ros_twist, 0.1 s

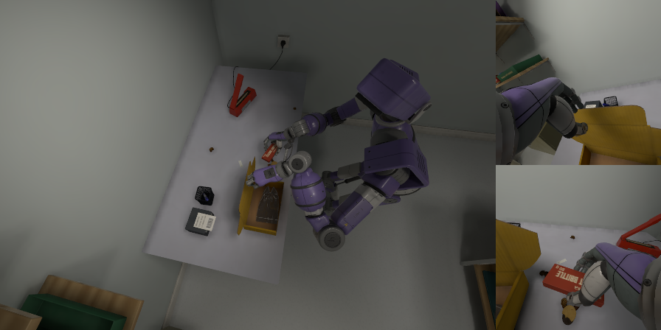R 503 -1 902, 15 38 -91, 93 -37 0, 45, tips 16 16 124, 24 75 125, 6 75 125, -10 43 56. L 513 281 1115, 31 0 -95, -82 -50 -27, 29, tips 15 -25 124, 24 -69 125, 6 -69 125, -10 -40 66. Base. Camera 397 630 1972, 18 -43 -89, -97 -23 -8

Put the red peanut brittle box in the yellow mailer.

right_twist: {linear: {x: 0.000, y: 0.000, z: 0.000}, angular: {x: 0.00, y: 0.00, z: 0.00}}
right_gripper: {position: 0.030}
right_thumb: {thumb_x: 0.000, thumb_y: 0.000, thumb_z: 0.000}
right_index: {index_x: 0.000, index_y: 0.000, index_z: 0.000}
right_middle: {middle_x: 0.000, middle_y: 0.000, middle_z: 0.000}
right_ring: {ring_x: 0.000, ring_y: 0.000, ring_z: 0.000}
left_twist: {linear: {x: 0.000, y: 0.000, z: 0.000}, angular: {x: 0.00, y: 0.00, z: 0.00}}
left_gripper: {position: 0.030}
left_thumb: {thumb_x: 0.000, thumb_y: 0.000, thumb_z: 0.000}
left_index: {index_x: 0.000, index_y: 0.000, index_z: 0.000}
left_middle: {middle_x: 0.000, middle_y: 0.000, middle_z: 0.000}
left_ring: {ring_x: 0.000, ring_y: 0.000, ring_z: 0.000}
cmd_vel: {linear: {x: -0.079, y: 0.179}, angular: {z: 0.01}}
